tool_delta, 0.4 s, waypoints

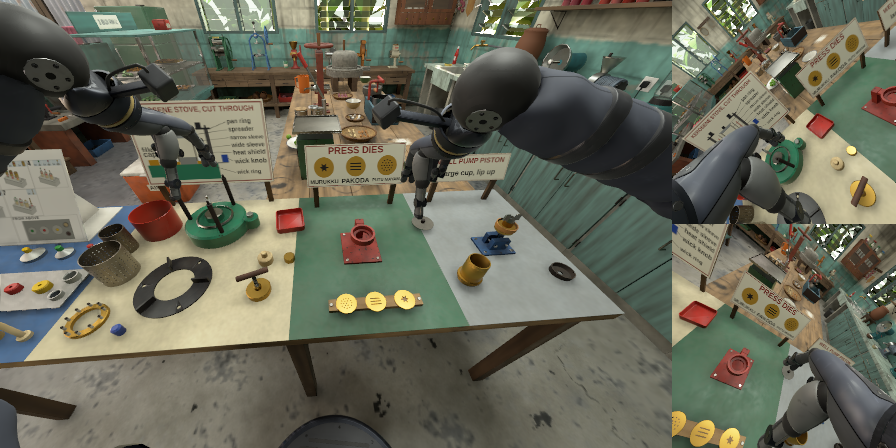R 150 251 361, 0 100 0, 7 0 100, 96, tips 15 -12 123, 24 105 124, 6 106 125, -10 40 66, -21 39 60. L -271 221 375, 0 100 0, -7 0 -100, 96, tips 15 12 123, 24 -105 124, 6 -106 125, -10 -40 66, -21 -39 60. Base. Camera 568, 0 68 73, 100 0 0

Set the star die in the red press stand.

R496493528500500499493t500510501i500487501m500490500r500500500l500500500 L500500500t500500500i500500500m500500500r500500499l500500500 B500500500
